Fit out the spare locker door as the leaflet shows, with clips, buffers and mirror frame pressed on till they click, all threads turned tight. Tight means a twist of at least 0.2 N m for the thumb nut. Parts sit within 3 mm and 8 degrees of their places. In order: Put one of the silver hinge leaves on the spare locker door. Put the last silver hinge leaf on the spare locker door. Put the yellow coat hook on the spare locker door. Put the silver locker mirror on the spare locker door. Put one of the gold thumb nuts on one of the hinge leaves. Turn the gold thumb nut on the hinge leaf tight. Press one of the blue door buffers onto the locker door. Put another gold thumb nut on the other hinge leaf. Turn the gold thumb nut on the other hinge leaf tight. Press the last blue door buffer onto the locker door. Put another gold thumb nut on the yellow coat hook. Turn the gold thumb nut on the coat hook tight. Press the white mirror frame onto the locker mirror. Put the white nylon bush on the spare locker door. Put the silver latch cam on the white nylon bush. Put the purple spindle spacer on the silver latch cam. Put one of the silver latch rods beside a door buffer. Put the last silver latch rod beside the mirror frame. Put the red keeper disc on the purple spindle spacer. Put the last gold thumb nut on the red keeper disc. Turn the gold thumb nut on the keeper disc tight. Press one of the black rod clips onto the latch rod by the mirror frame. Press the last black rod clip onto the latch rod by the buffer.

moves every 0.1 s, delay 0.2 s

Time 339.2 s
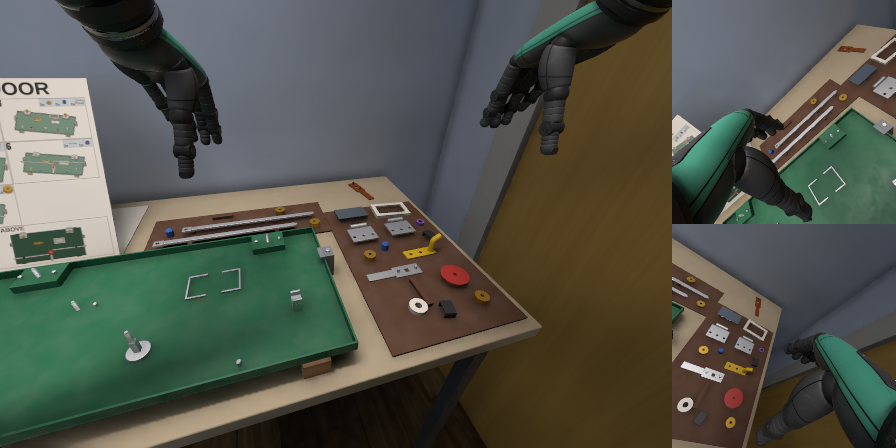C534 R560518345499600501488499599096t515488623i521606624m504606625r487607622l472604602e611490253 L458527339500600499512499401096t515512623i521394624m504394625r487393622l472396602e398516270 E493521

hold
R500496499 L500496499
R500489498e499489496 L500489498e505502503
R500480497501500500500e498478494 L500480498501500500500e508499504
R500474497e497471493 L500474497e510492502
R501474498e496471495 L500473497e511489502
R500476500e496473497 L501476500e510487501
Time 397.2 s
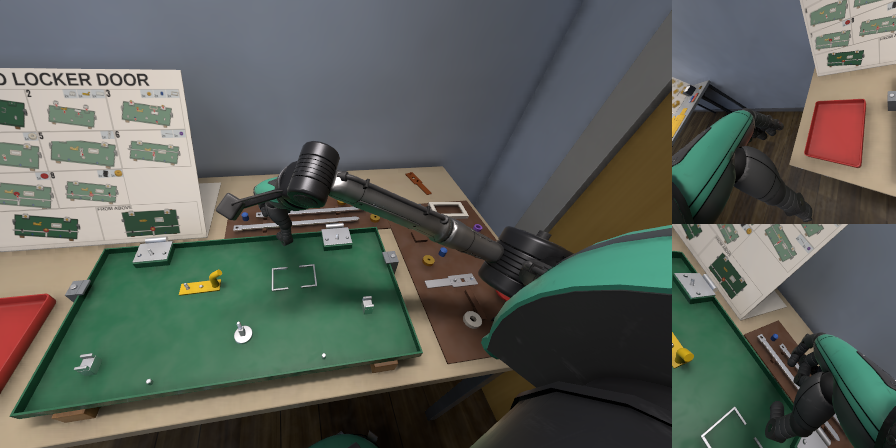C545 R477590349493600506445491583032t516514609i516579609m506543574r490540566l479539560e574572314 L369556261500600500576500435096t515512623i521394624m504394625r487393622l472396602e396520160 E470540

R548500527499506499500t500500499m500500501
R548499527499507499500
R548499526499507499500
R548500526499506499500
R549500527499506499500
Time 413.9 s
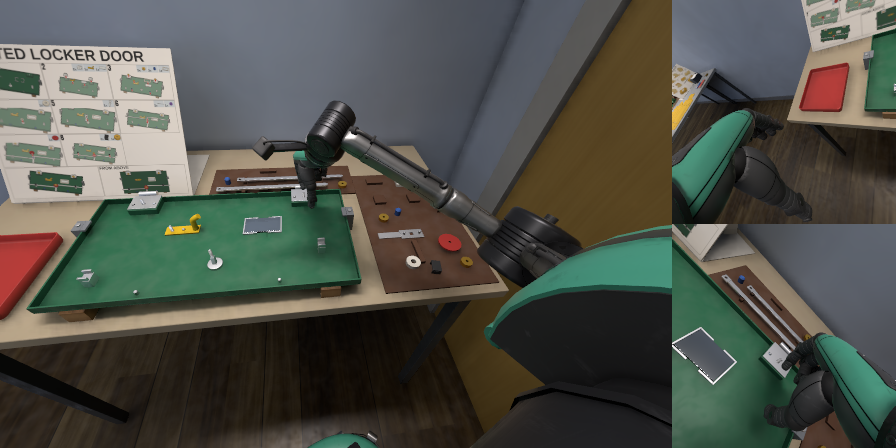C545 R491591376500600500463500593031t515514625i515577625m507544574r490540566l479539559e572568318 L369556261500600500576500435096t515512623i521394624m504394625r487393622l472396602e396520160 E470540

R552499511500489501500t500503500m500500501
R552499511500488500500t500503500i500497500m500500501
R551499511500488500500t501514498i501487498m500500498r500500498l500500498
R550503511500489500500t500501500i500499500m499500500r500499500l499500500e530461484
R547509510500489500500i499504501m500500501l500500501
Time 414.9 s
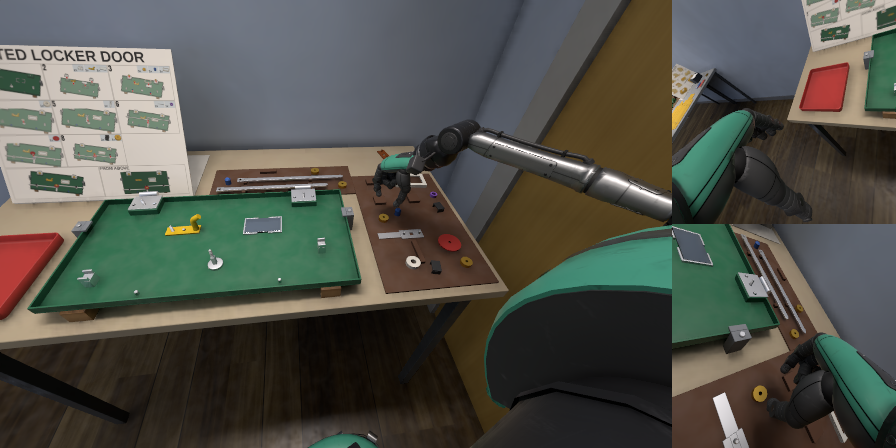C545 R537602386499600501428499570023t515520624i515573626m506543574r490540566l479539560e606543303 L369556261500600500576500435096t515512623i521394624m504394625r487393622l472396602e396520160 E470540

R500504499
hold
hold
R500506500
R500512500
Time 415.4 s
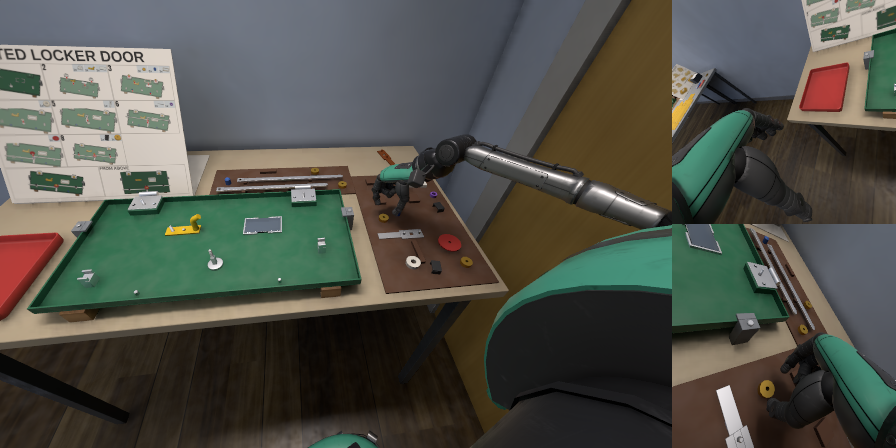C545 R537607386499600501426499568023t515520624i515573626m506543574r490540566l479539560e606546303 L369556261500600500576500435096t515512623i521394624m504394625r487393622l472396602e396520160 E470540

R500516500
R500517500
R500514499
R500511499
hold
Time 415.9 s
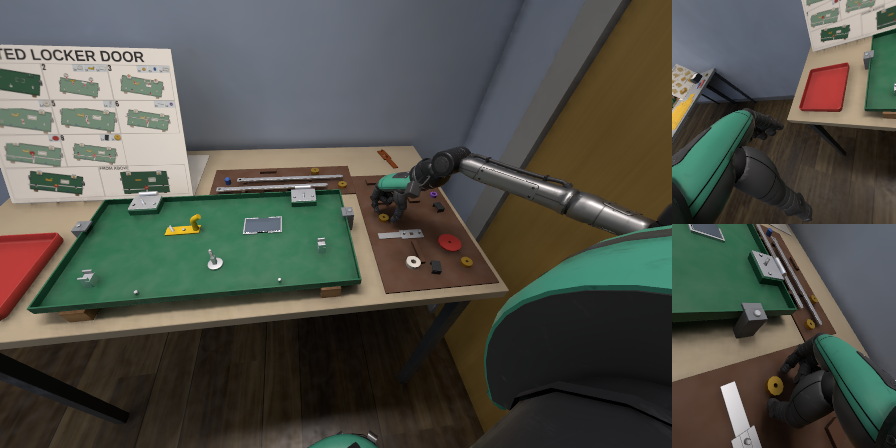C545 R537614386499600501426499568023t515520624i515573626m506543574r490540566l479539560e605550303 L369556261500600500576500435096t515512623i521394624m504394625r487393622l472396602e396520160 E470540

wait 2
R500500500
Rt500503500i500497500
Rt500505500i500494500
Rt500505500
Rt500504500i500494500
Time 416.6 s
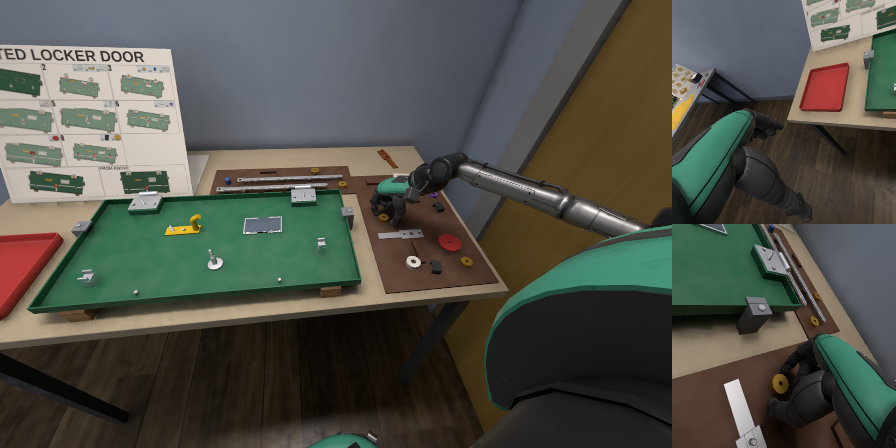C545 R537616386499600501426499568021t515522624i515572626m506543574r490540566l479539560e604552303 L369556261500600500576500435096t515512623i521394624m504394625r487393622l472396602e396520160 E470540

Rt500504500i500494500
Rt500504500i500494500
Rt499504500
Rt500503499i501494498m500500499
R500501500t501507498i502491497m500500497r500501498l500500498
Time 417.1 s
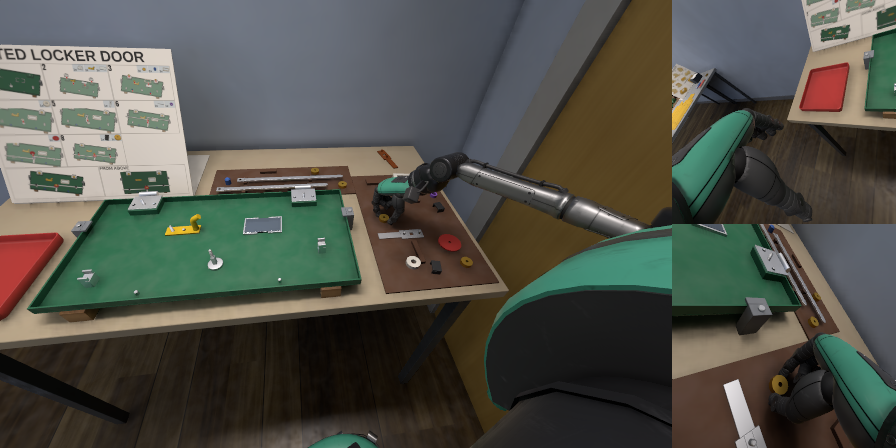C545 R537616386499600501426499568012t515527625i515565626m506543574r490540566l479539560e604552303 L369556261500600500576500435096t515512623i521394624m504394625r487393622l472396602e396520160 E470540

Rt502511497i502488496r500500497
R500501500t501512497m500500497r500500497l501500497
Rt501512497m500500497r500500497
R500501500m500500497r500500497l501500498
Rt502512497m500500497r500500497l500500498
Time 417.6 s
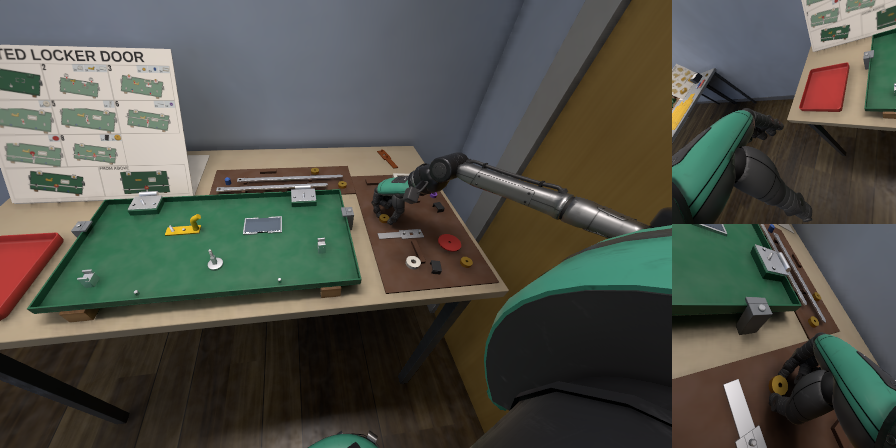C545 R537616386499600501426499568011t515527624i516563625m506544571r490540563l479539557e604552303 L369556261500600500576500435096t515512623i521394624m504394625r487393622l472396602e396520160 E470540

hold
Rt502511497m500500497r500500497l500500498
hold
Rm500500497r499501498l500501498
hold
R500499500
R500492500t502512497m500501498r500501499l500501499
R500483500
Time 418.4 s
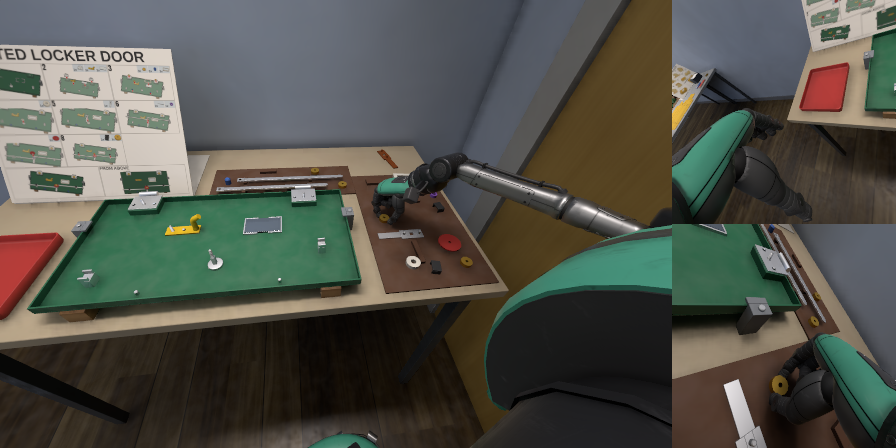C545 R537616386499600501426499568011t515527624i516562625m507544564r490540557l479540552e604552303 L369556261500600500576500435096t515512623i521394624m504394625r487393622l472396602e396520160 E470540

R500471500500499500500
R500462500r500502499l500501499
R496456500499498500500
R489456501
R475466504499498500500
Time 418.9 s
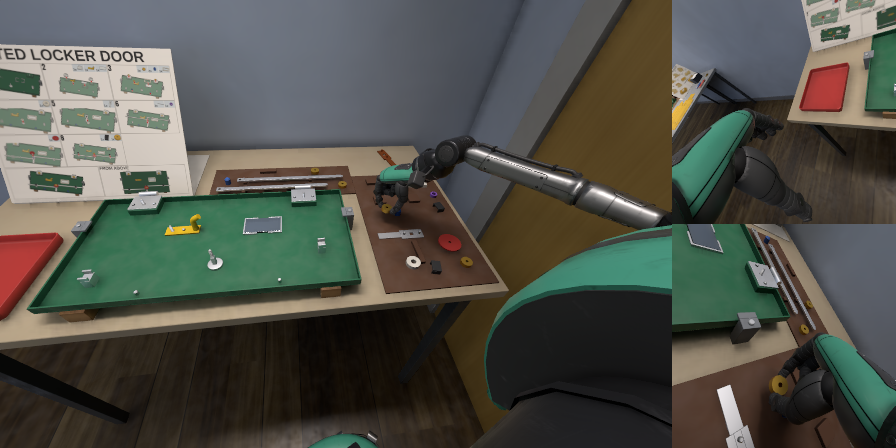C545 R537605386499600501426499567011t515527624i516563625m507545562r490542556l478542551e606546303 L369556261500600500576500435096t515512623i521394624m504394625r487393622l472396602e396520160 E470540

R462479506
R453491507500498500500
R450497507
R450499506500498499500
R451499506
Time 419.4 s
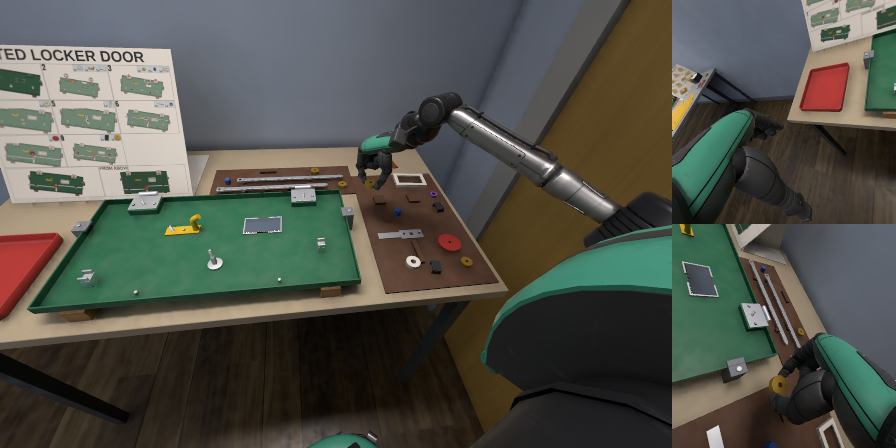C545 R522590388499600499423500564011t515527624i516563625m507545562r490543556l478542551e596554310 L369556261500600500576500435096t515512623i521394624m504394625r487393622l472396602e396520160 E470540

R451499506501498500500
R451501506
R455507506501499500500
R463513505500499500500
R478518503500499501500
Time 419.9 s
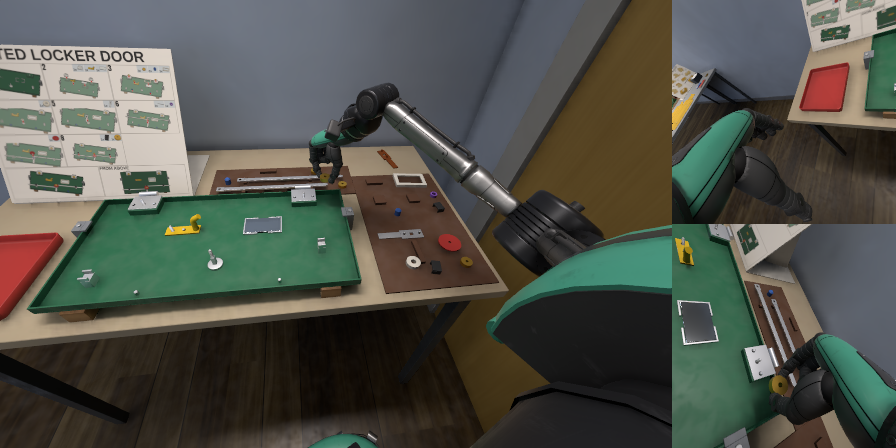C545 R495590391500600499421501562011t515527624i516563625m507545562r490543556l478542551e573562321 L369556261500600500576500435096t515512623i521394624m504394625r487393622l472396602e396520160 E470540

R491519501501499501500
R499513500
hold
hold
hold
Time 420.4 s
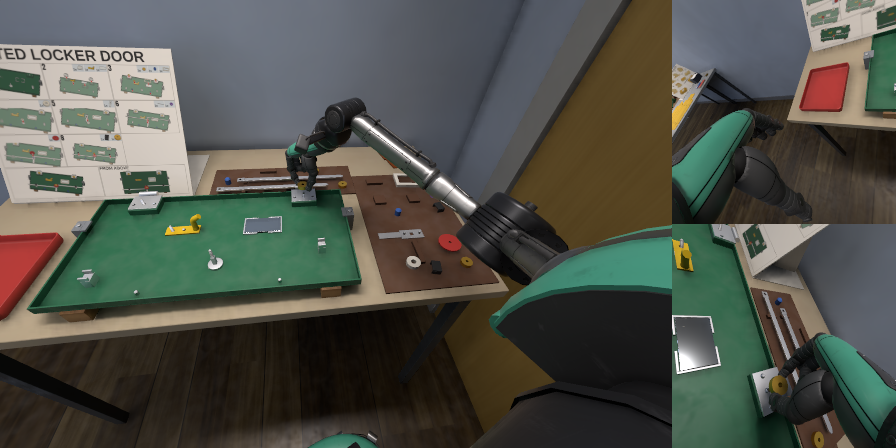C545 R484598393500600499420500560011t515527624i516563625m507545562r490543556l478542551e564565322 L369556261500600500576500435096t515512623i521394624m504394625r487393622l472396602e396520160 E470540

R501502500
R501505500500501499500
R501505500t503512497
R500504500
R500503500
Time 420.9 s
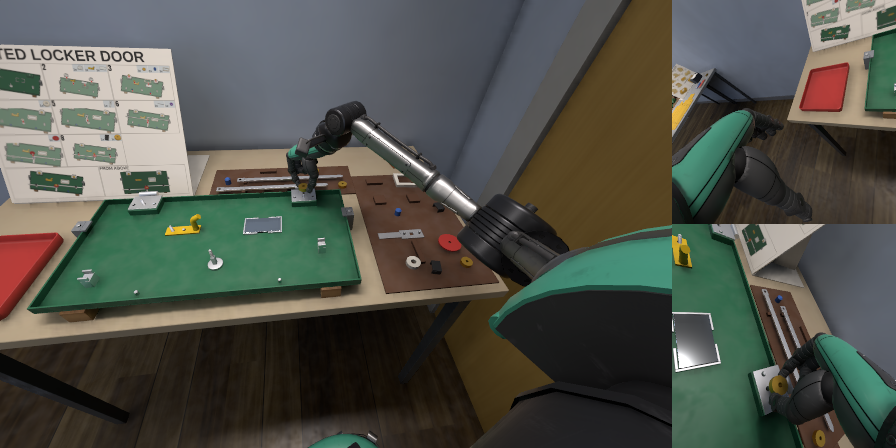C545 R484599393500600499421501561011t515527624i516563625m507545562r490543556l478542551e564566322 L369556261500600500576500435096t515512623i521394624m504394625r487393622l472396602e396520160 E470540

R500503499
hold
hold
R500500500
hold
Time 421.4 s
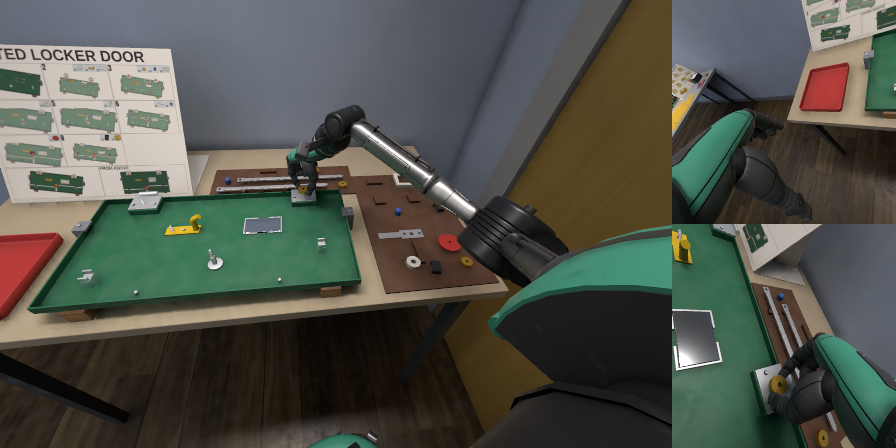C545 R484601393501600500421501561011t517527624i516563625m507545562r490543556l478542551e564566322 L369556261500600500576500435096t515512623i521394624m504394625r487393622l472396602e396520160 E470540

hold
R500502500
R500504500
R500506500
R500505500
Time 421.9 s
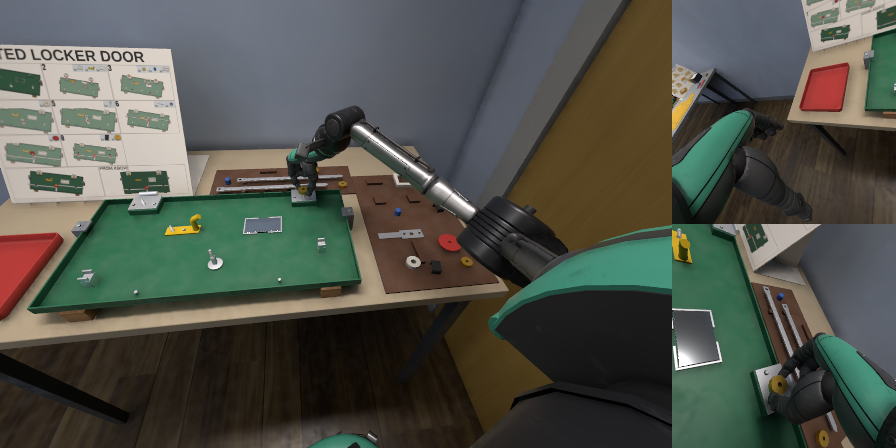C545 R484601393501600500421501561011t517527624i516563625m507545562r490543556l478542551e564566322 L369556261500600500576500435096t515512623i521394624m504394625r487393622l472396602e396520160 E470540

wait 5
R500499499
hold
hold
Rt500506499i500495499
Rt501500500i500499500
Rt500499500i500501500
Rt500498500i500501500
Rt500498500i500502500
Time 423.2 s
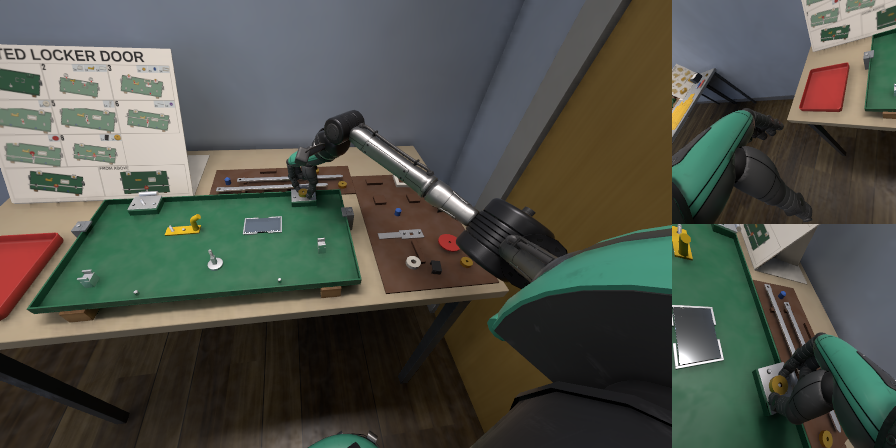C545 R484603393500600500421501561013t516527624i515564626m507545562r490543556l478542551e564567321 L369556261500600500576500435096t515512623i521394624m504394625r487393622l472396602e396520160 E470540

Rt500497500i500502500
Rt500496500i500506500m500499504r500499504l501498502
Rt499497500i500506500m500499506l500499503
Rm500500507r500497504l501498506
Rm500500506r500499505l500499504
R500499500501500502500m500500505r500499505
R500497500504500505500m500500502r500500504l500500502
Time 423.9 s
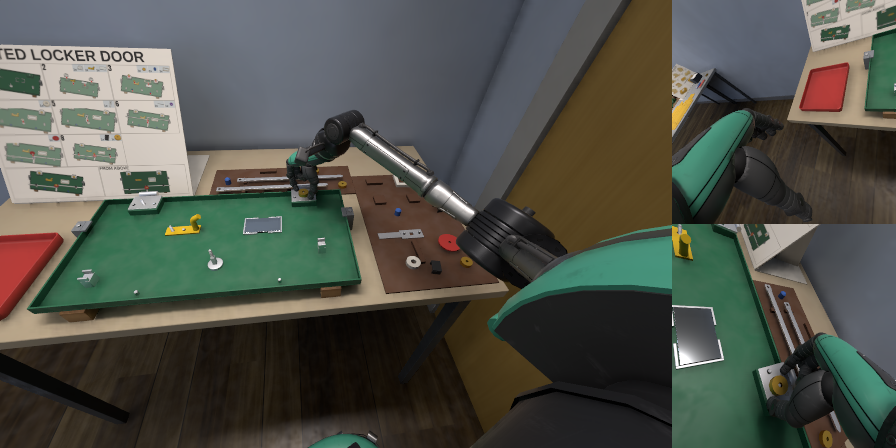C545 R484603393501600500421501561021t516522624i515572626m507544568r490541560l478540554e564567321 L369556261500600500576500435096t515512623i521394624m504394625r487393622l472396602e396520160 E470540

R500497500506500507500m500500502
R499497500506500508500
R495498499504499507500r500500501l501500501
R490499499
R486500500501500501500l500500501
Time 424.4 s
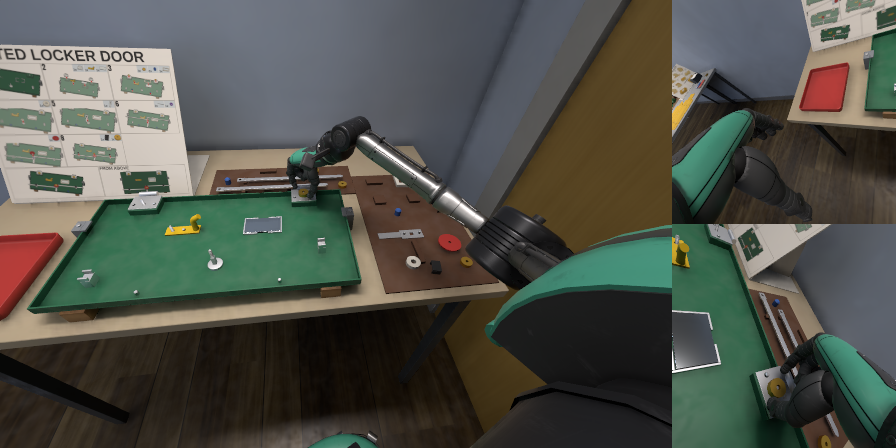C545 R484602393491599507421489561021t515522624i515572626m507544573r490540565l478540558e568569319 L369556261500600500576500435096t515512623i521394624m504394625r487393622l472396602e396520160 E470540

R486500501
R488500504t501506500
R491500508t500509500
R495500511t498510499
R500500513t496510499
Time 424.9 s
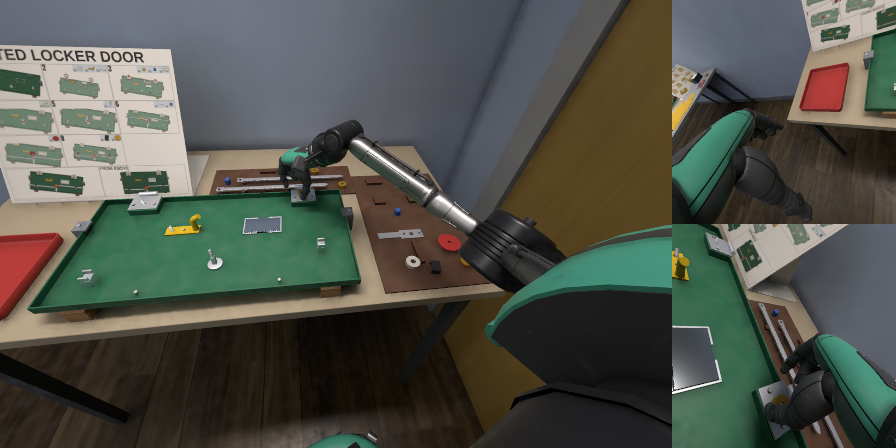C545 R478602393488599508421486560028t517515625i515572626m507544574r490540566l478540559e564570320 L369556261500600500576500435096t515512623i521394624m504394625r487393622l472396602e396520160 E470540

R505500513t494508499
R510500511t491504499
R513501506t491499500
R514501501t493495500
R512501496t495492501
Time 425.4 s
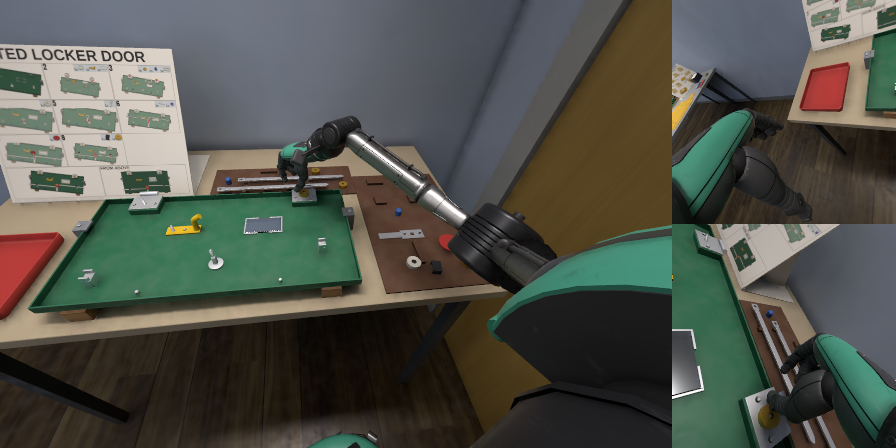C545 R478601398488599509422485560013t518530623i515572626m507544574r490540566l478540559e562569321 L369556261500600500576500435096t515512623i521394624m504394625r487393622l472396602e396520160 E470540

R510500493t497488502
R506501489t501487502e512499497
R502502487t504487502
R496502488t506489502
R492501490t508494501
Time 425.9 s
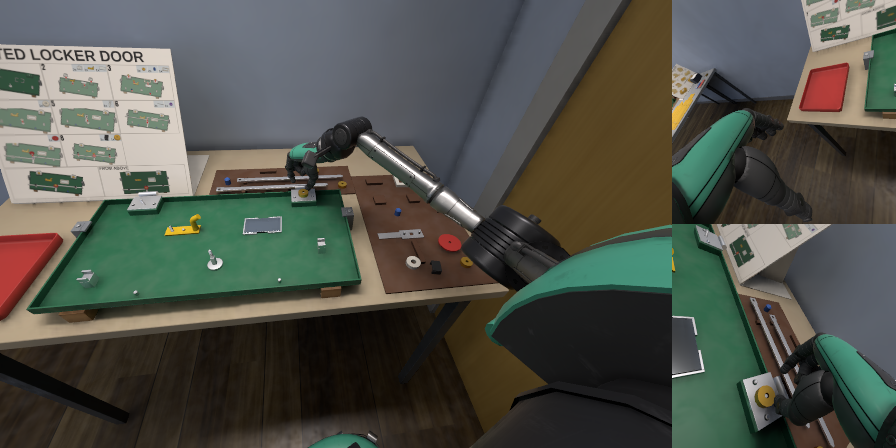C545 R483601397488599509422485560016t508526623i515572626m507544574r490540566l478540559e567569319 L369556261500600500576500435096t515512623i521394624m504394625r487393622l472396602e396520160 E470540

R489500495t506499500
R488500499t505502500
R490500504t503505500
R493500508t501506500
R496500511t498508499
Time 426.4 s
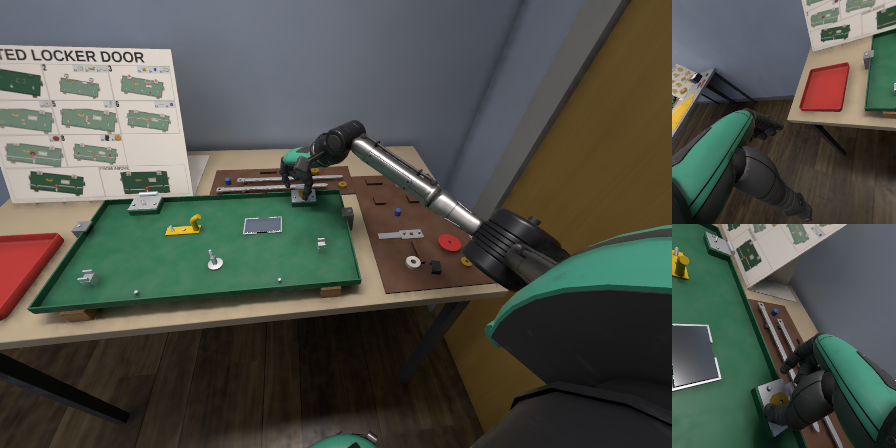C545 R479602393488599509421485560029t516514625i515572626m507544574r490540566l478540559e566569319 L369556261500600500576500435096t515512623i521394624m504394625r487393622l472396602e396520160 E470540

R500500511t496506499
R505499512t494507499
R510499511t491507499
R514499508t489504499
R515500503t487498500
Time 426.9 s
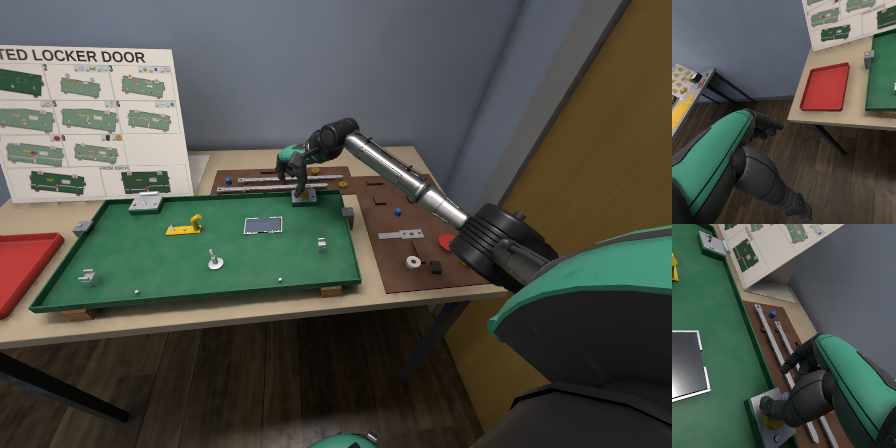C545 R477602397488599508421486560022t525520624i515572626m507544574r490540566l478540559e562569321 L369556261500600500576500435096t515512623i521394624m504394625r487393622l472396602e396520160 E470540

R514501497t490493501
R512501492t491488502
R507500488t496487502
R502501487t500488502
R498501490t504491502
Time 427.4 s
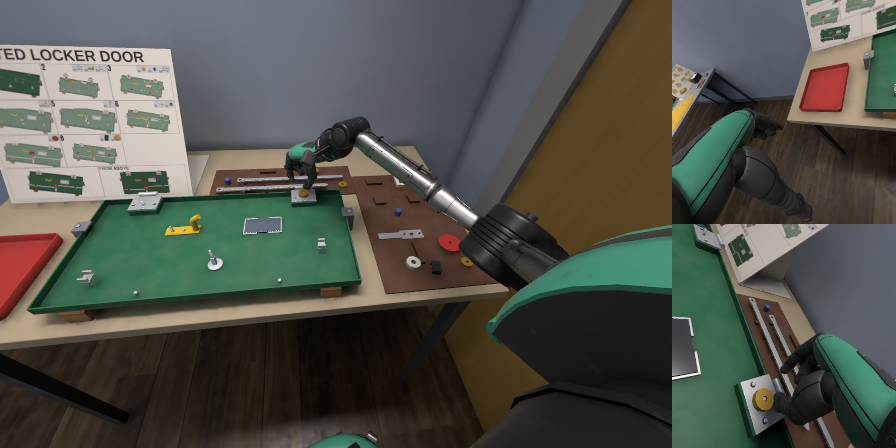C545 R482601398488599509422485560014t509529622i515572626m507544574r490540566l478540559e566568320 L369556261500600500576500435096t515512623i521394624m504394625r487393622l472396602e396520160 E470540

Rt506496501
Rt506500500
Rt504504500
Rt503505500
R498499498t503506500
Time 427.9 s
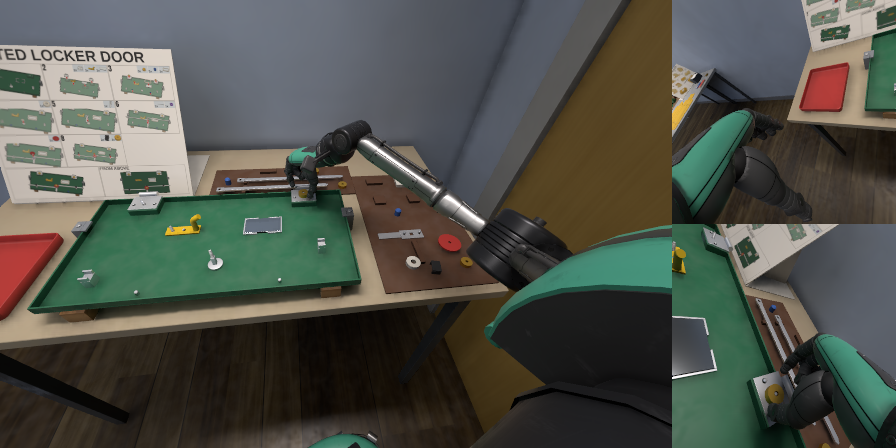C545 R482602394488599509421485560027t513516625i515572626m507544574r490540566l478540559e568569319 L369556261500600500576500435096t515512623i521394624m504394625r487393622l472396602e396520160 E470540

R493499496t503506499
R489500496t503507499
R487499499t503508499
R488499503t503510499
R490500508t501511499
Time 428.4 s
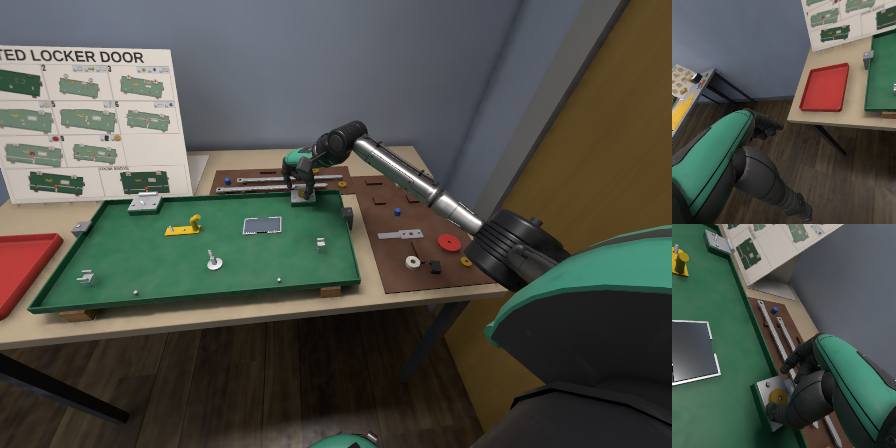C545 R480602393488599509421486560027t515516625i515572626m507544574r490540566l478540559e567570319 L369556261500600500576500435096t515512623i521394624m504394625r487393622l472396602e395520160 E470540

R495500512t499511498
R500500513t496509498
R505499512t494505499
R509499509t493500500
R511500504t497496501
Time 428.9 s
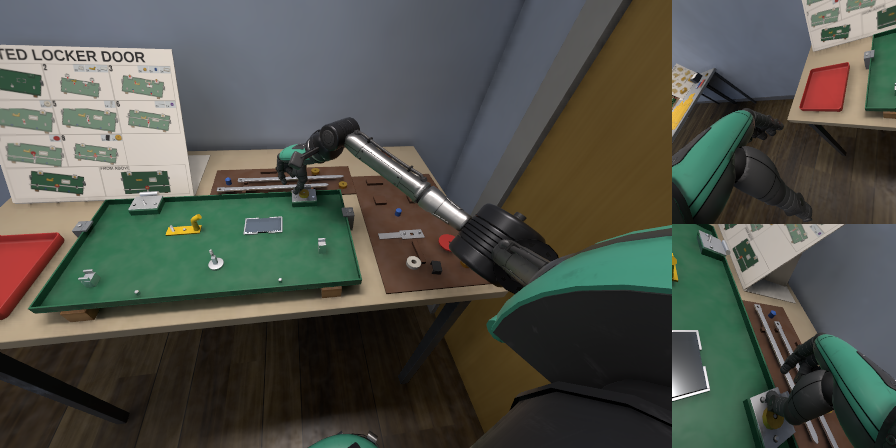C545 R477602397488599509421485560014t519528623i515572626m507544574r490540566l478540559e562569321 L369556261500600500576500435096t515512623i521394624m504394625r487393622l472396602e396520160 E470540

R512501500t497493501
R511500496t497490502
R510500492t498486503
R506500488t501485503
R501502486t503485502
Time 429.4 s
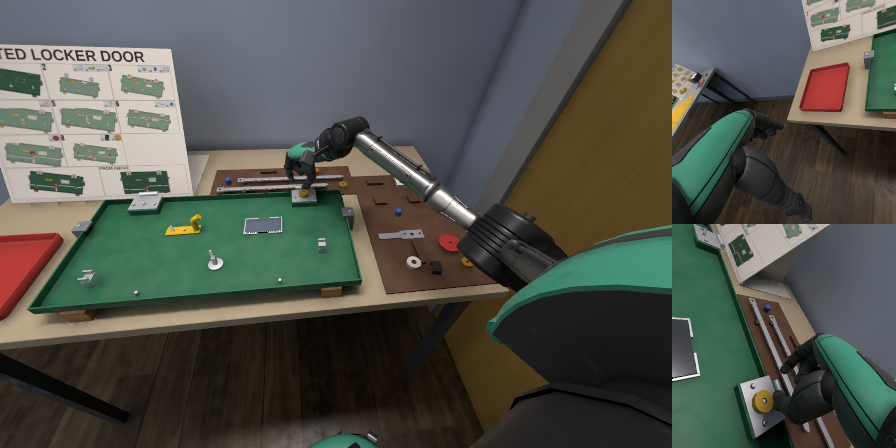C545 R482601398488599509422485560012t512531622i515572626m507544574r490540566l478540559e565568320 L369556261500600500576500435096t515512623i521394624m504394625r487393622l472396602e396520160 E470540

R495503487t505488501
R491503491t507492501
R489501495t505498500
R489499499t502504500
R490499503t500506500
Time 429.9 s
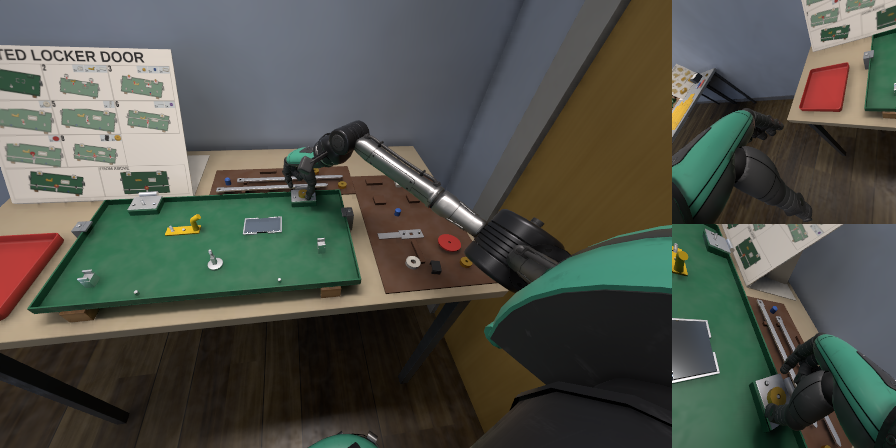C545 R481602393488599509421485560030t515513625i515572626m507544574r490540566l478540559e567570319 L369556261500600500576500435096t515512623i521394624m504394625r487393622l472396602e396520160 E470540

R493500507t499507500
R496500511t498510499
R500500513t496511499
R505500513t493511499
R510500512t490510499
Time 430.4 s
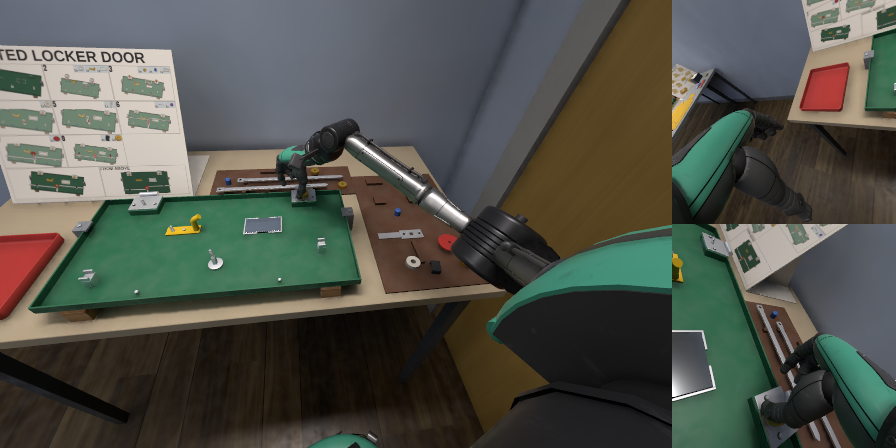C545 R476602396488599508421486560027t522516625i515572626m507544574r490540566l478540559e562570321 L369556261500600500576500435096t515512623i521394624m504394625r487393622l472396602e396520160 E470540

R514499509t488507499
R515498504t486500499
R513501496t490494500
R510501492t494491500
R505500490t499490501
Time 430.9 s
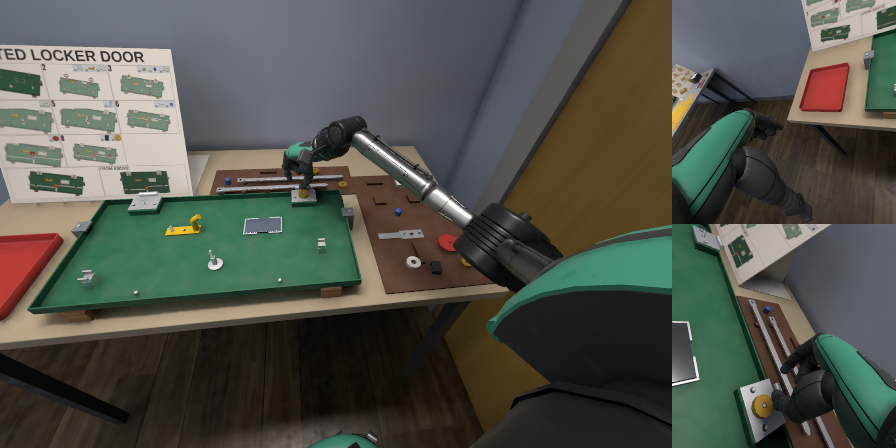C545 R481601399488599509422485560011t512532623i515572626m507544574r490540566l478540559e563569321 L369556261500600500576500435096t515512623i521394624m504394625r487393622l472396602e396520160 E470540

R500500489t502493501
R496501489t505494502
R492501492t506496501
R489501495t508499501
R487500499t509502501
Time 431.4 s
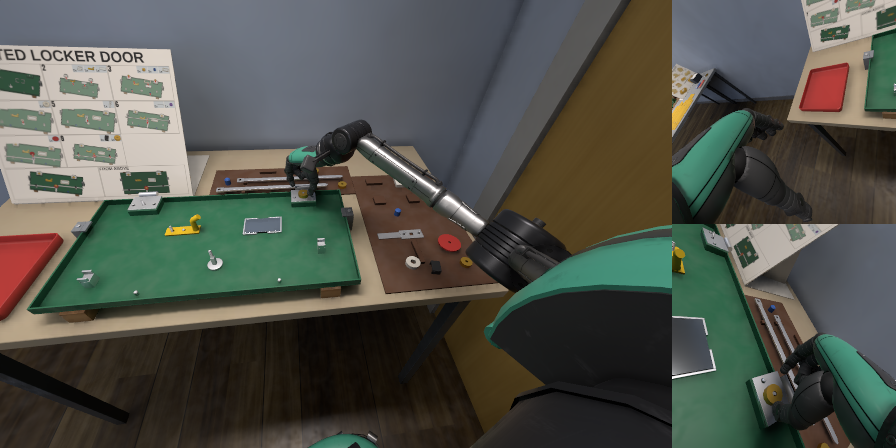C545 R482602394488599509421485560024t507519624i515572626m507544574r490540566l478540559e568570319 L369556261500600500576500435096t515512623i521394624m504394625r487393622l472396602e396520160 E470540

R488500503t508506501
R490499508t505509500
R494499511t502511499
R499499513t499511499
R502499511t496510499
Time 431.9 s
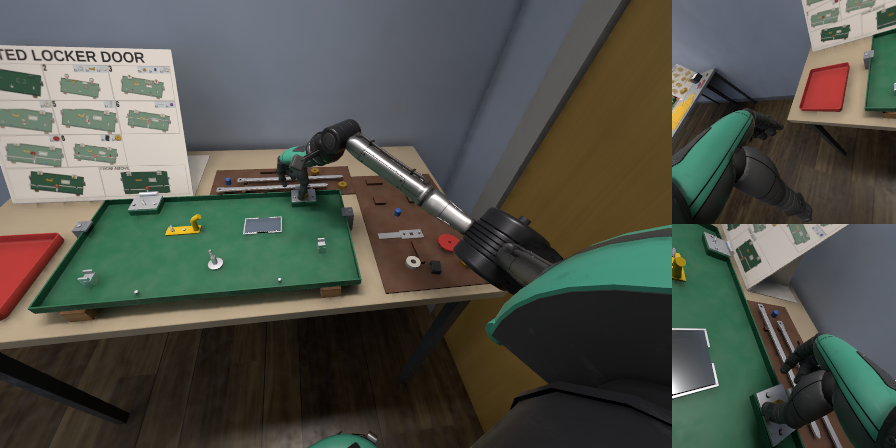C545 R477602395488599508421486560028t520515625i515572626m507544574r490540566l478540559e563570320 L369556261500600500576500435096t515512623i521394624m504394625r487393622l472396602e396520160 E470540

Rt493506499
R503500503t491502499
Rt491499500
Rt494496500
Rt495494501
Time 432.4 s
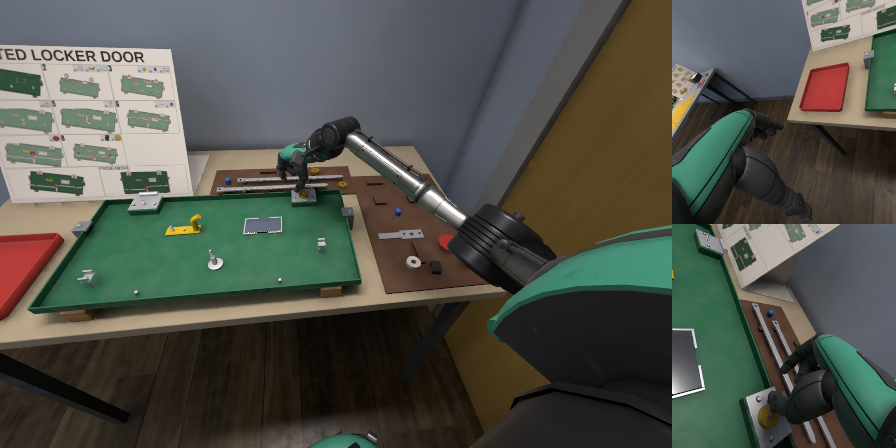C545 R477602398488599509422485560014t517529623i515572626m507544574r490540566l478540559e561569321 L369556261500600500576500435096t515512623i521394624m504394625r487393622l472396602e396520160 E470540

Rt497493501
R503500501t497491501
R505500503t498490501
R507500503t498489501
R508500503t497488501
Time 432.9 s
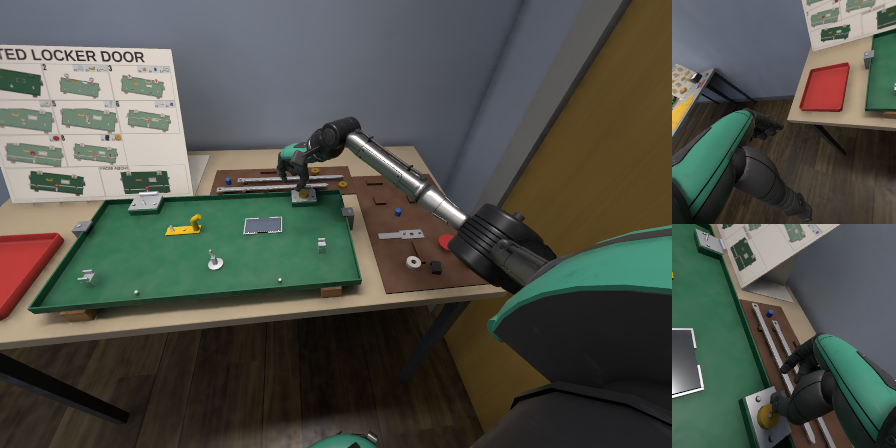C545 R477602398488599509421485560015t514528623i515572626m507544574r490540566l478540559e561569321 L369556261500600500576500435096t515512623i521394624m504394625r487393622l472396602e396520160 E470540

R509499501t496486501
R509499499t496484502
R508499497t499483502
R507500496t503486501
R505501495e508498500
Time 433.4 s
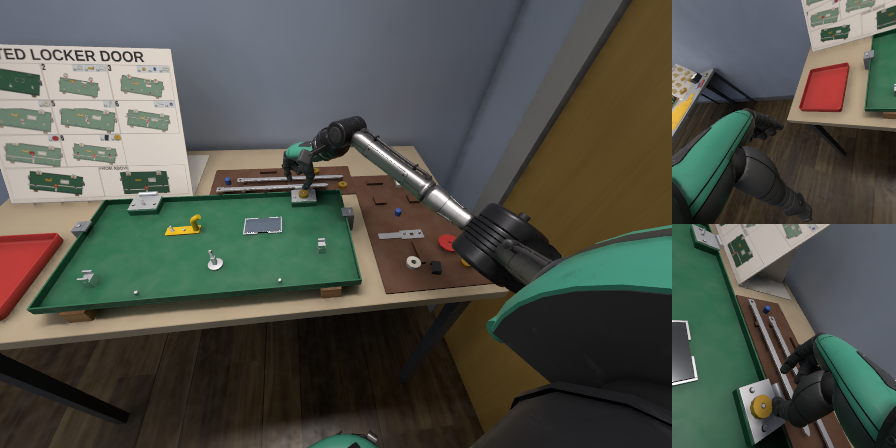C545 R480602399488599509422485560020t510523624i515572626m507544574r490540566l478540559e563569320 L369556261500600500576500435096t515512623i521394624m504394625r487393622l472396602e396520160 E470540

R503500495t505496500
R502499496t503506500
R502500495t502509500
R501500494t502510500
R499499494t502509500
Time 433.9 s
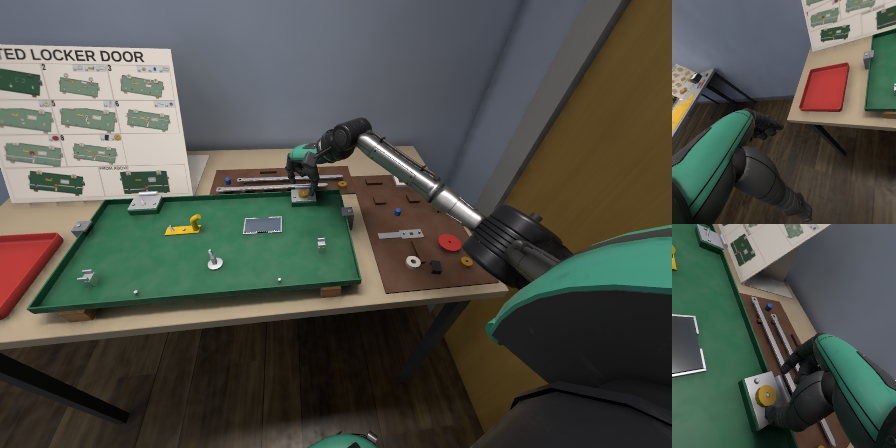C545 R483602397488599509421485560029t514513625i515572626m507544574r490540566l478540559e567568320 L369556261500600500576500435096t515512623i521394624m504394625r487393622l472396602e396520160 E470540

R498499494t503508500
R497499494t504508499
R495499495t504508499
R493499497t504508499
R492499497
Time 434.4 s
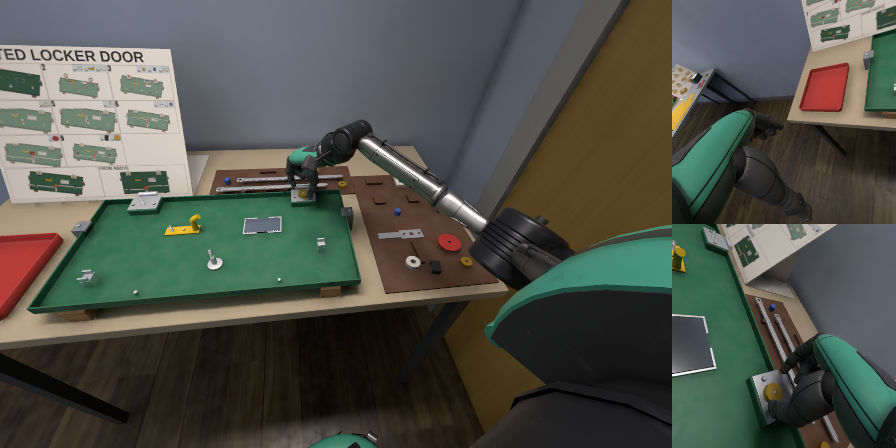C545 R483602394488599509421485560023t513519625i515572626m507544574r490540566l478540559e568569319 L369556261500600500576500435096t515512623i521394624m504394625r487393622l472396602e396520160 E470540

R492499497t505509499
R492500499t504510499
R492500502t503510498
R493500503t500509498
R494500503
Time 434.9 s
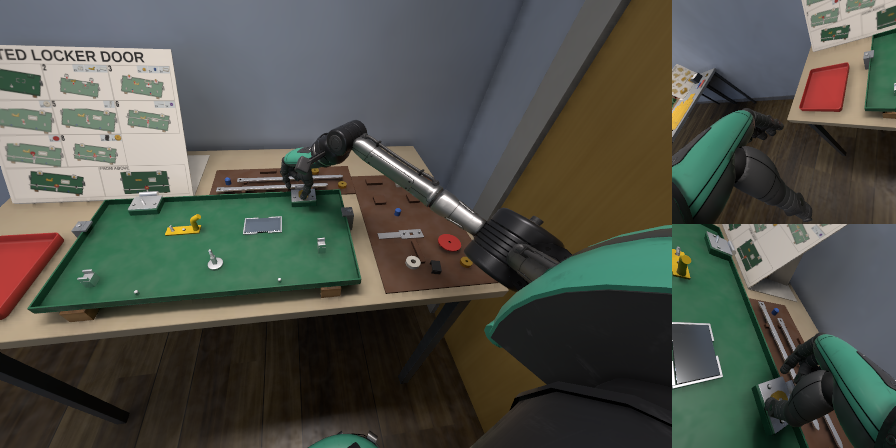C545 R480602393488599509421486560022t518521625i515572626m507544574r490540566l478540559e567569319 L369556261500600500576500435096t515512623i521394624m504394625r487393622l472396602e396520160 E470540

R496500505t497504500
R497500505t497500500
R498500505t496498501
R498500506t496497500
R500500507t495496500
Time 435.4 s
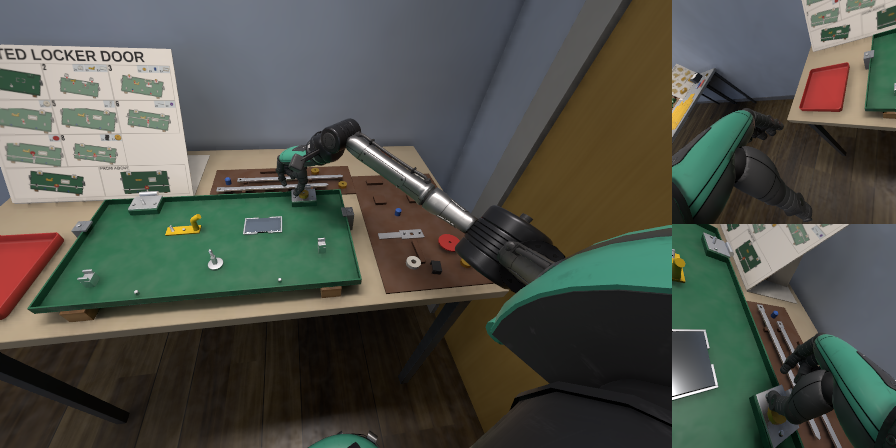C545 R477602394488599508421486560015t519528623i515572626m507544574r490540566l478540559e564569320 L369556261500600500576500435096t515512623i521394624m504394625r487393622l472396602e396520160 E470540

R502500507t494497500
R504500508t493496500
R505501507t492495501
R506501506t492494501
R506502504t495493501
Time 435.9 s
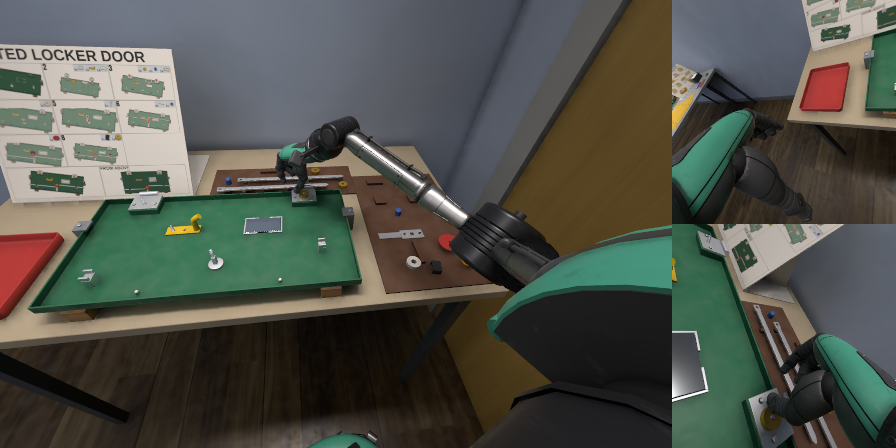C545 R477601397488599509422485560017t517526623i515572626m507544574r490540566l478540559e562569321 L369556261500600500576500435096t515512623i521394624m504394625r487393622l472396602e396520160 E470540

R507502503t495491501
R507502503t496490501
R508502501t496489501
R510502500t496487501
R510503499t496486501
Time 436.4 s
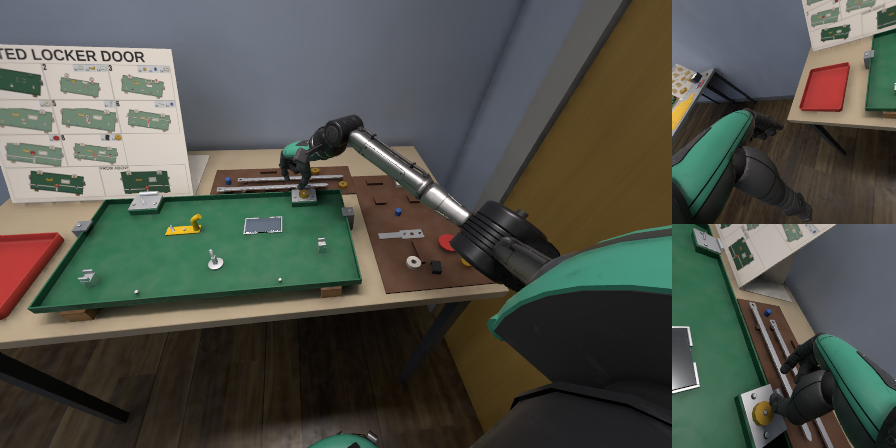C545 R479601399488599509422485560016t515527624i515572626m507544574r490540566l478540559e562568321 L369556261500600500576500435096t515512623i521394624m504394625r487393622l472396602e396520160 E470540

R509503497t496484501
R508504495t496482502
R507503494t498481502
R504502493t502489501
R502500494t504502500
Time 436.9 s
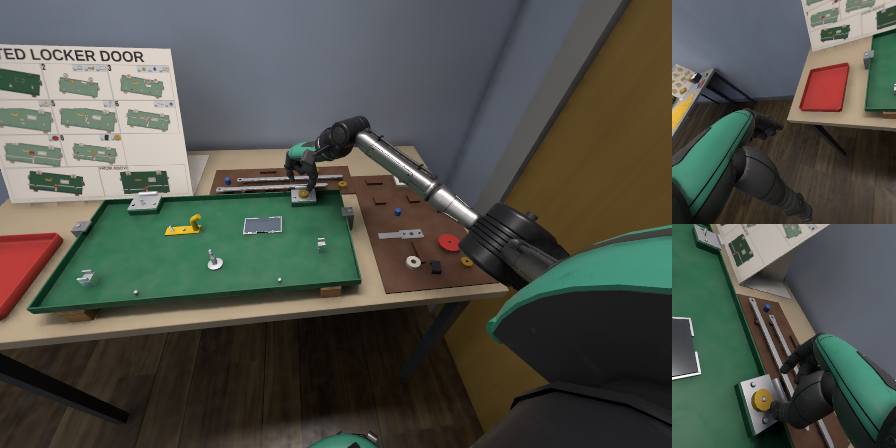C545 R482602398488599509421485560027t510515625i515572626m507544574r490540566l478540559e565568320 L369556261500600500576500435096t515512623i521394624m504394625r487393622l472396602e396520160 E470540

R500500494t504509500
R499499495t503510500
R499499495
R498499495t502506499
R496500495t503507499
